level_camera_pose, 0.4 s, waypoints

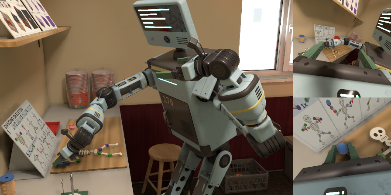R -439 674 1290, -68 70 20, 30 2 96, 35. L 79 174 1001, -70 16 70, 65 -27 71, 110. Base. Camera 1528, 0 27 96, 100 2 0
R390668572432570520530502596035 L520543500430516570565473571110 B500500500

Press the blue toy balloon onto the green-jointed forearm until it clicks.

R390671573432570520530502596000
